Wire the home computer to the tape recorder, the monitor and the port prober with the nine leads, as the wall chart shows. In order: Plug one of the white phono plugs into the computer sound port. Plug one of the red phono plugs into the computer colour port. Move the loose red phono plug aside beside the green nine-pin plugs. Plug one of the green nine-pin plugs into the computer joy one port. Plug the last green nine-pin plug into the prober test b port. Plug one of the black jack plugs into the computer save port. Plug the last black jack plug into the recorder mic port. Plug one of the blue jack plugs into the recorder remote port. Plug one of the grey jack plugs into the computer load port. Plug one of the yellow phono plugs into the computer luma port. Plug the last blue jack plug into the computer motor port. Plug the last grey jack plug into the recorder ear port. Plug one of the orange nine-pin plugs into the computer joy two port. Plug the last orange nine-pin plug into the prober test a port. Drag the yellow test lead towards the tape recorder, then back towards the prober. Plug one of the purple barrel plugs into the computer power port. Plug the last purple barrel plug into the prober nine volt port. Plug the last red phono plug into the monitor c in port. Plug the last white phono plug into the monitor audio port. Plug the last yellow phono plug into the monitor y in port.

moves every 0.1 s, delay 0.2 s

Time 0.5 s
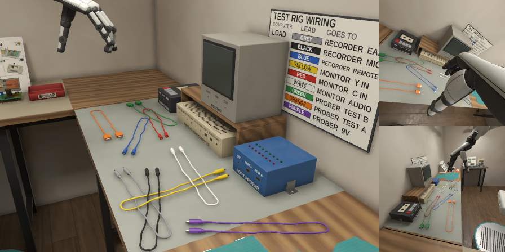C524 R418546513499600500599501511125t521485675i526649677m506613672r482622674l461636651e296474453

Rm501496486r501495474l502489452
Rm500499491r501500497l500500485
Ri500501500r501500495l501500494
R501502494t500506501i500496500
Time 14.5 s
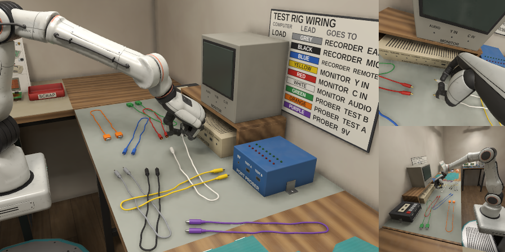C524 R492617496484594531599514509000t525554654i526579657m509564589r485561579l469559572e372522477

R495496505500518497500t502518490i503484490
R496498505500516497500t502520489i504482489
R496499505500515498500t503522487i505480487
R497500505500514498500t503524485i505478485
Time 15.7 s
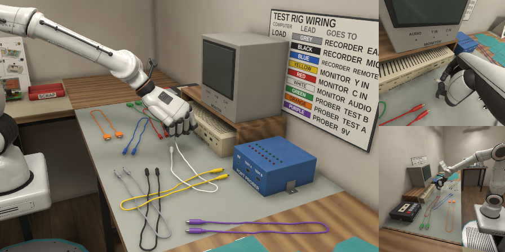C524 R491618501514593533585506448000t525554654i526578656m509564589r485561579l469559572e356519481

R501502503501513498500
R501502504501515498500
R502502505500517498500
R503502505500519498500
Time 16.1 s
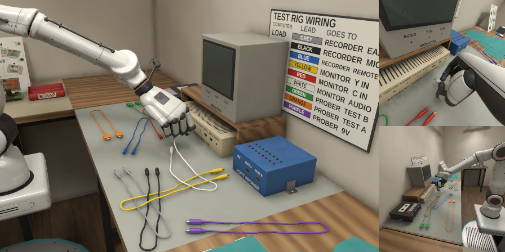C524 R492619503523592531574504432000t525554654i526578656m509564589r485561579l469559572e357519482

R504502505501521497500
R505502505501522497500
R508503506501517497500
R510504507500511498500
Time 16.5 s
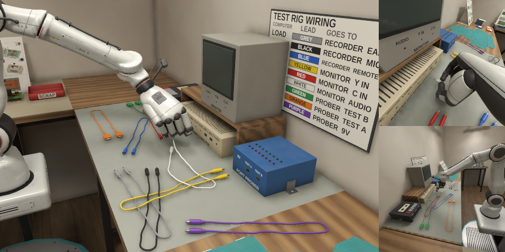C524 R494620505535591523550502413000t525554654i526578656m509564589r485561579l469559572e362520485

R511504506500505500500
R511502505
R507501502
Rt503521488i504481488m500501499
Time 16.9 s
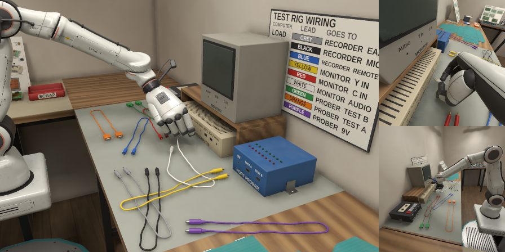C524 R499621507538591519541502409000t525554654i526578656m509564589r485561579l469559572e369522489

Rt502517491i503485492m500501497r500502498l500501498
Rt501512493i502489494
Rt501511494i502490495m500500499r500501499l500500499
Rm500500501r500499500l501499501
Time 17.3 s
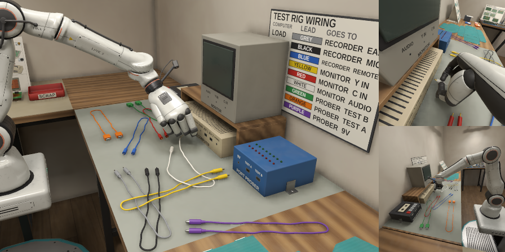C524 R500622507538591519541502409000t525554654i526579657m509565587r486562578l468560571e370522489

hold
hold
Rm500499502r500500501l501500501
hold
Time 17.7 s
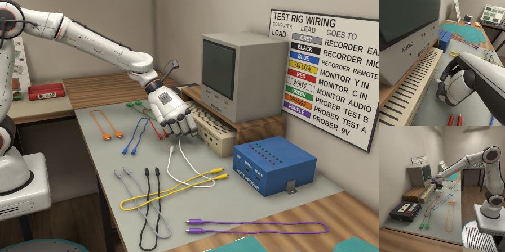C524 R500622507538591519541502409000t525554654i527579657m509565587r486561578l468559571e370522489

hold
hold
hold
hold
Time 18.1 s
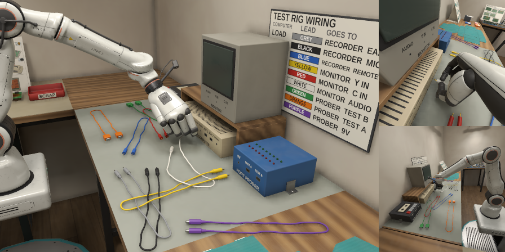C524 R500622507538591519541502409000t525554654i527579657m509564589r486562579l469559572e370522489

hold
hold
R500499500500502500500
R500499501500503500500
hold
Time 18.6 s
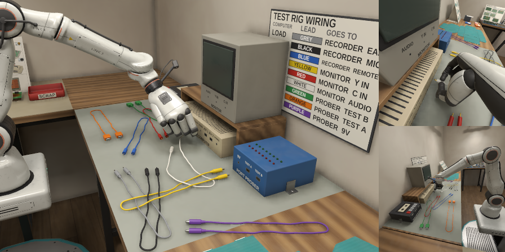C524 R500622507538591519541502409000t525554654i527579657m509564589r486562579l469559572e370522489

hold
hold
hold
hold
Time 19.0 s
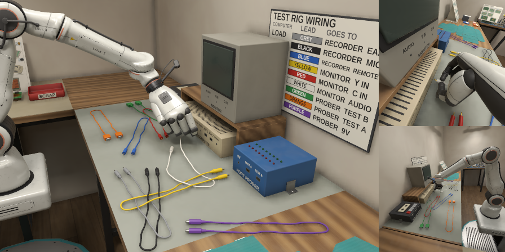C524 R500622508538591518539502408000t525554654i527579657m509564589r486562579l469559572e371522490

R500500498
hold
hold
hold
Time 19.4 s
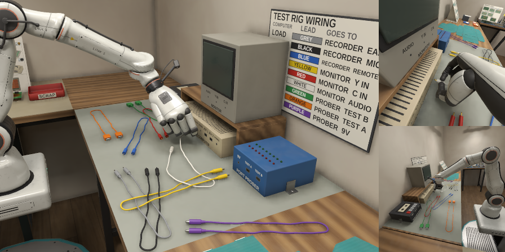C524 R500622507538591518539502408000t525554654i527579657m509564589r486562579l469559572e371522489

hold
hold
hold
R499499500500500501500
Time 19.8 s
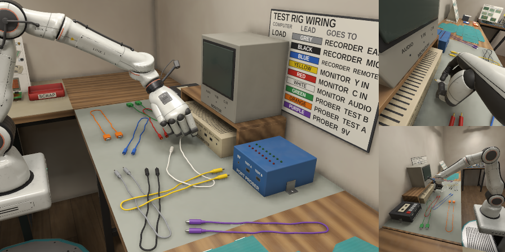C524 R500622507538591518539502408000t525554654i527579657m509564589r486562579l469559572e371522489

R501498500498501505500
R502498501496501510500
R502498502496500511500t502513493i501489494
R502499502496500510500t503515491i502486492
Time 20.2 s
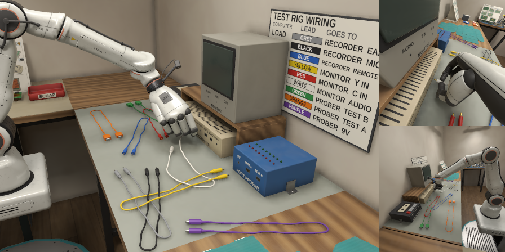C524 R500622507536592517538502408000t525554654i527579657m509564589r486562579l469559572e372523490

R502498501t503515492i502487493
R503499501t502513493i502489494m500501499
R501499500500500500500t502511494i502490495
hold
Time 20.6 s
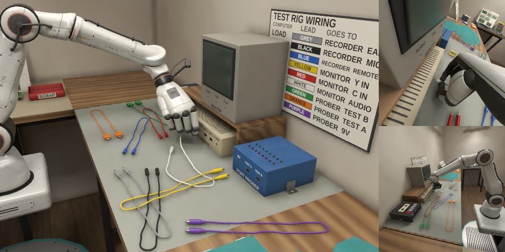C524 R501622508523597512538502407000t525554654i526579657m509564589r486562579l469559572e379525493

hold
Rm500499501
hold
hold
R499498499501498497500
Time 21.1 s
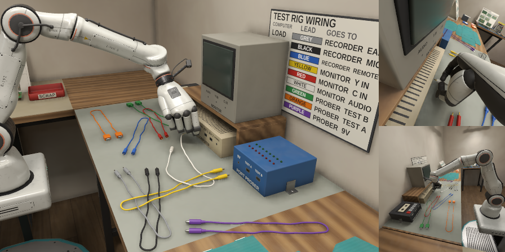C524 R501622508523597512538502407000t525554654i526579657m509564589r486562579l469559572e379525493

R498498498502496494500
R497498498502496493500t502513493i502489494
R497499499502497495500t502515492i502487493
R499499501502498497500t503518490i503484491
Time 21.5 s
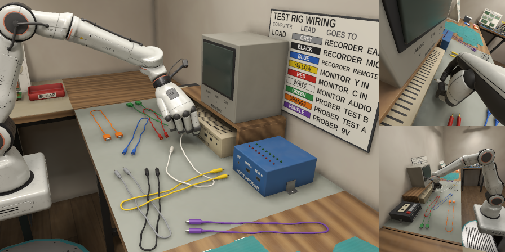C524 R501621508528595515542502409000t525554654i526579657m509564589r486562579l469559572e375524491

R501499501t503517490i503485491
Rt502513493i502489494m500501498r499501499
Rt502511494i502490495m500501499r499500499
hold
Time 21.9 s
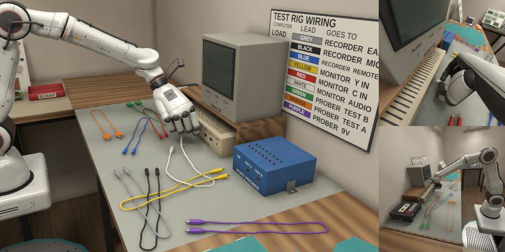C524 R501621508531594517544502410000t525554654i526579657m509564588r486562579l469559572e374523490

Rm500500501
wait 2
R500501499
R500503498
hold
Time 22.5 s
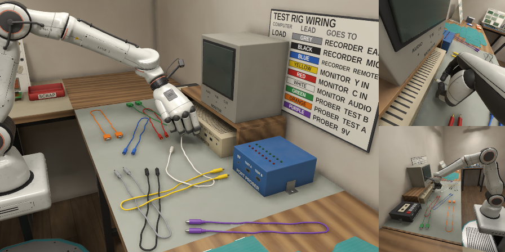C524 R502621508531594517543502410000t525554654i526579657m509565589r485562579l469559572e374523490

R500500499
R500499500
R501499500
R501499501
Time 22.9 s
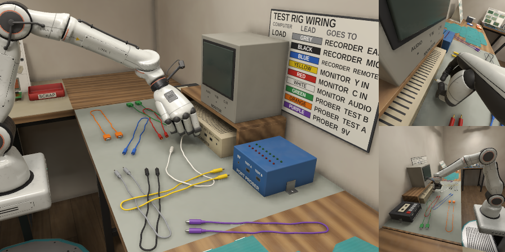C524 R502622508531594517543502410000t525554654i526579657m509565589r485562579l469559572e374523490

R501499501
R502499501
R503499501
R503499501t502513493i502489494
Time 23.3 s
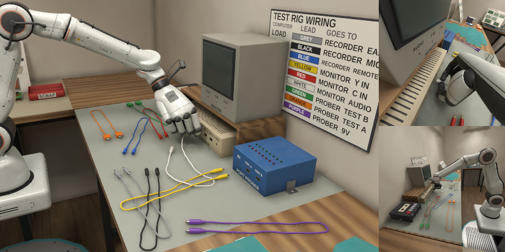C524 R503622508531594517543502410000t525554654i526579657m509565589r485562579l469559572e375524491

R503499501t503515492i503487493r500500501
Rt503518490i503484491
Rt504520488i503482489
R501499501t505522487i505480488r500500499
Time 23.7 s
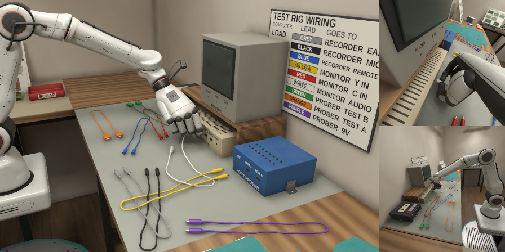C524 R504622509531594517543502410000t524554654i526579657m509565589r485561580l469559572e376524491

Rt505524485i505477485
hold
Ri505478486
R501498501499500501500t506527483i506475483
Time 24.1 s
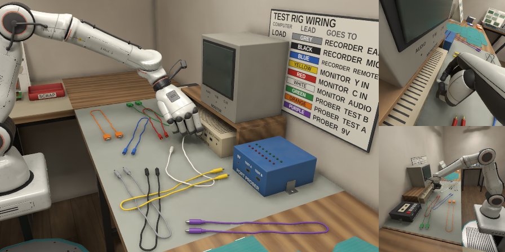C524 R504622509531594517543502410000t524554654i526579657m509565589r485561579l469559572e376524491

R503498501498501503500t506530481i506473481
R505497502498501505500t506530480i506472480
R506497504498501504500
R508498505499500502500
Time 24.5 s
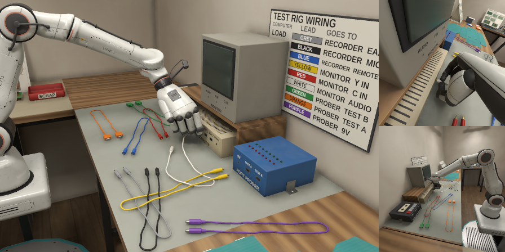C524 R504622509527595514542502409000t524554654i526579657m509565589r485561579l469559572e378525492

R510498505t505529481i506471479
R511498505
hold
hold
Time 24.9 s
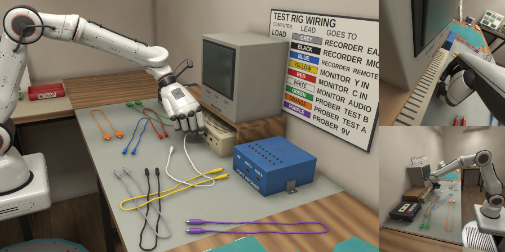C524 R505622510524596513542502409000t523555654i526579657m509565589r485561579l469559572e380526493

R507498503
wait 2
R503499501t506523487i505477485
R500499500t502508496i501491496
R499499500t500499500i500501500l500500501
R499500500t500498500l500500501
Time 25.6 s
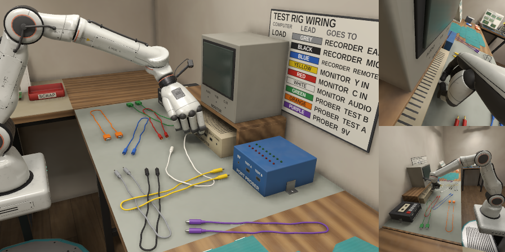C524 R506622510525596514542502409000t521555654i526579657m509565589r485561579l469559572e380526493

R496500498500500499500t500498500i500502500l501500500
R492500496501500498500t500497500i500502500l501500500
R489500495501501498500t500496500i500504500
R490500495501501498500t500498500
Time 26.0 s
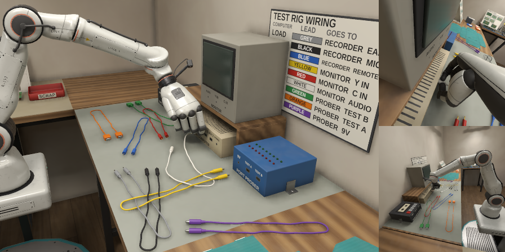C524 R505622510526596514542502409000t521552654i526581657m509565589r485561579l468559572e378525492

R490501496501501498500t501499500m500499505r500498503l501498503
R490501496501501498500t502500500m500497510r500498505l501497504
R493500497t503500500i500500499m500497511r500497510l501498508
Rt502500501m499500508l501499505
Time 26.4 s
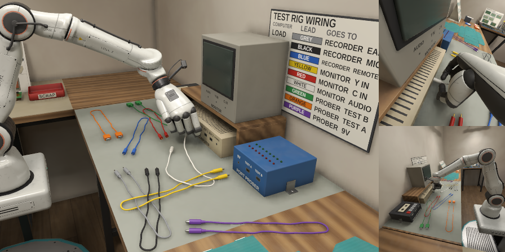C524 R501622508529595515541502409003t521550654i526585657m509564590r486561580l469559573e375524491

Rm499500506r500500505
Rm500500503r500500503l501500502
Rm500500503r500500503l501500502
Rl500500502
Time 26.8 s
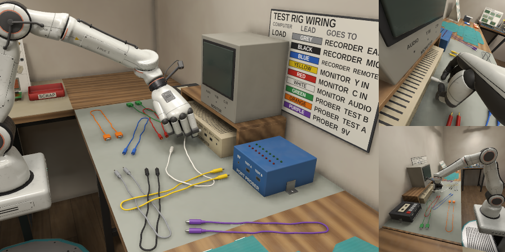C524 R500623507530594515541502409003t524550655i526585656m509562602r486558590l469556580e374523491

R499498500t500496500i499502500r500499502l500500503
R497492498
R494484498
R489479500500506499500
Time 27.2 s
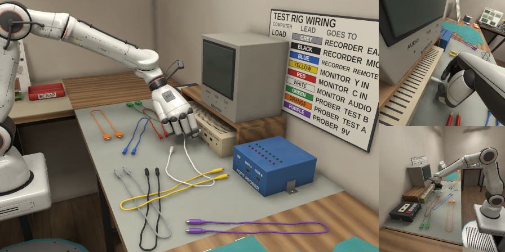C524 R499622507530594515541502409006t524547655i525586656m509562605r486557593l469556584e373523490

R484480505499512499500t501500500
R481486511499518499500
R480491516498523499500l501499500
R480497519498525500500
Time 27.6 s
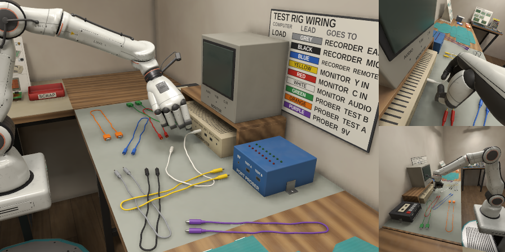C524 R493614509534594509526501403007t524546655i525587656m509562605r486557594l469556584e370522491

R480499521498526500500
R479501521498527500500
R480502520498526500500
R480503521498526500500
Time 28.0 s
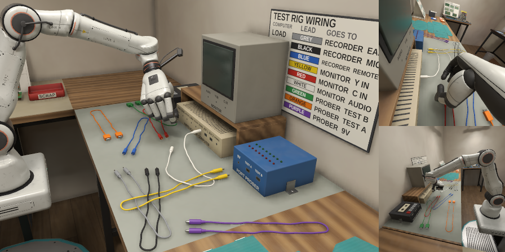C524 R485612516535593493487497401007t525546655i525587656m509562605r486557594l470555584e378527500

R480504521498527499500
R480505520498527499500
R481506519498526500500
R483509516499524500500
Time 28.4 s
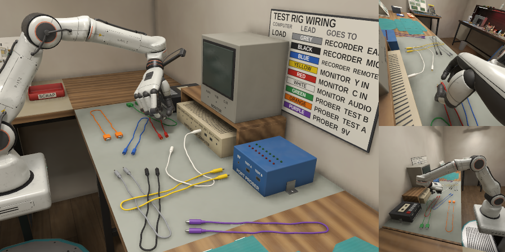C524 R476614525531592476450495414007t525546655i525587656m509562605r486557594l470555584e388535511

R486512513499521500500
R492514507499517500500
R497515502499512500500
R501514498500506500500
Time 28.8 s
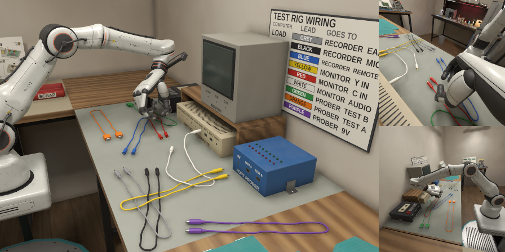C524 R470618530522591466426493433007t525546655i525587656m509562605r486557594l470555584e396544517

R502512497
R501506497
R500502498
hold
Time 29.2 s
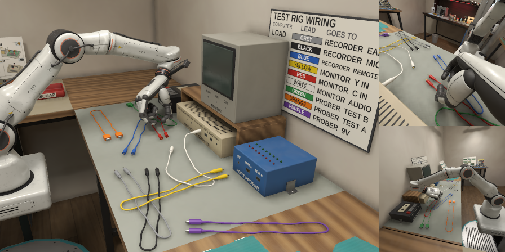C524 R471623529520591464422493438007t525546655i525587656m509562605r486557594l470555584e398546517

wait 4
R500498499
hold
R499499498
hold
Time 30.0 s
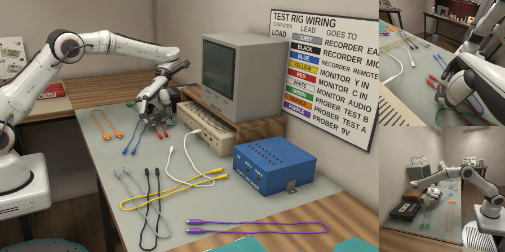C524 R471623529520591465422493437007t525546655i525587656m509562605r486557594l470555584e398546517

R500500499t500499500i500501500
R505502500501500499500
R509505500502499497500
R511508500503499496500
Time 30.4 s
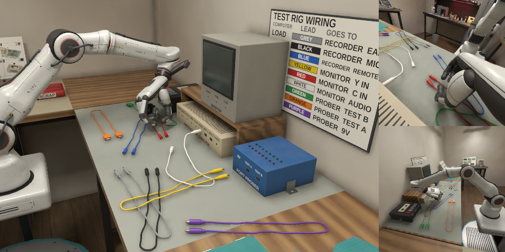C524 R471623529521591465422493437008t525545655i525587656m509562605r486557594l470555584e399547517

R510510500503499496500
R507510500
R503510499501499499500
R501508499
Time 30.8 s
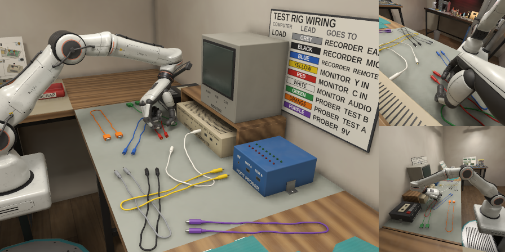C524 R476627530525591468423499436008t525545655i525588657m509562605r486557594l470555584e400548517

R499506499
R499503499
hold
R496501498
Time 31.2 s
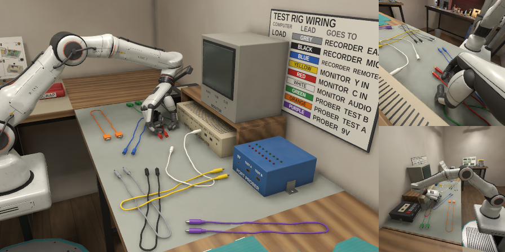C524 R476631530526591468423499436008t525545655i525588656m509562605r486557594l470555584e400548518

R493501498i499501500
R494501498
R496500498t498501500
R496500498499500502500t498502500
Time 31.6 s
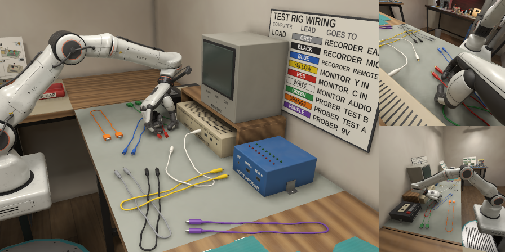C524 R475631529526591469423500436009t526544655i525587656m509562605r486557594l470555584e399547517

R495500498498500503500t498502500
R498500496496500505500i499501501
R502500493496500505500t498501500
R508501484496501505500
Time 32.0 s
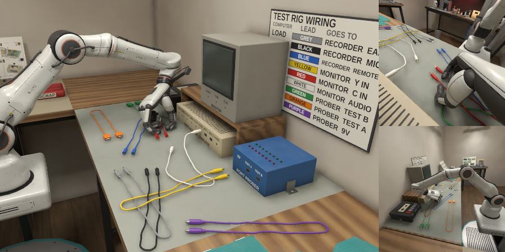C524 R474630529524591467423496436008t525545655i525588656m509562605r486557594l470555584e400548518

R511501477496501504500i500499500
R508502483
R502502492t501499502
Rt502498502i500500499
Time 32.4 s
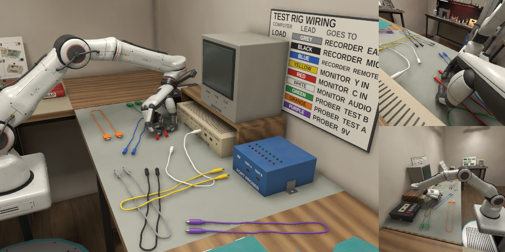C524 R477630523518591462424489436007t523547653i525588657m509562605r486557594l470555584e404551517

hold
R500502497t502498502
Rt502497502
hold
Rt501500502i500498501
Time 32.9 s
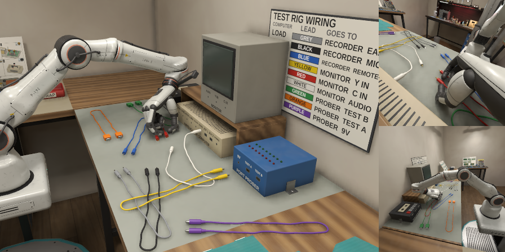C524 R477630522518591462424489436007t524547654i525588656m509562605r486557594l470555584e404551517

Rt500503501i500496501
Ri500495500
Rt500504500i501494499
Ri501494499
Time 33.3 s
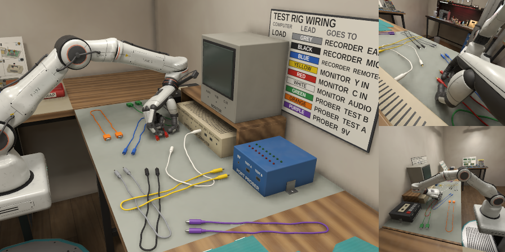C524 R477630522518591462424488436003t524549654i525585657m509562605r486557594l470555584e404551517

Rt500503500i501495500
Rt500498500i499500500
Rt501507496i501493496m500500498r500501498l500501499
Rt502517491i503485490m500500495r500500496l501501496
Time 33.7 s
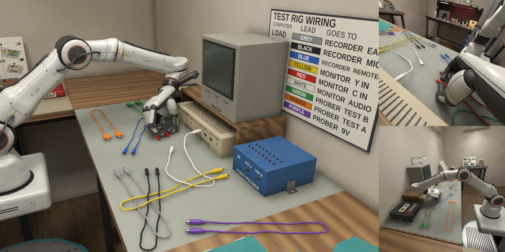C524 R477630522518591462424488437000t525551654i526580657m509562605r486557594l470555584e404551517

Rt503523488i504479487r500500496
R499500499i504480488m500500495r500500496l501501496
R499496499t503523488i504479487m500500496r500500496l501501497
R500491499m500500496r500501496l501501497
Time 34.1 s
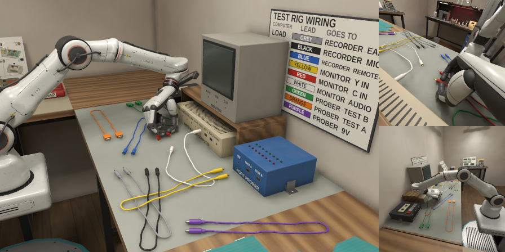C524 R477630522517591461424488437000t525553653i527578655m509562599r486557589l470556580e404551517

R500486498t503521489i504480488m500500496r500501496l500501497
R500483497t502516491i503483490m500500496r500501496l500501497
R501483496t502512494i503487493m500500496r500501496l500501497
R502485496t501509496i500490495m500500496r499501496l500501497
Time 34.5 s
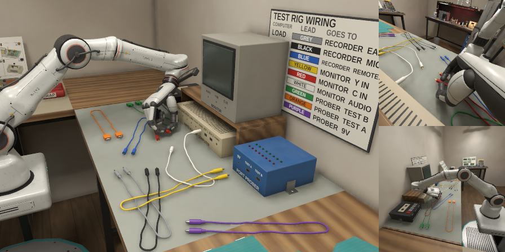C524 R477626522517591462424488436000t525554654i526578656m509562595r486558584l470558576e403550516

R502489496t501510495i499489494m500501496l500501497
R501492497t501509496i500490495r499502498l500501498
R500495498t501509495m500502499
Rr500502499
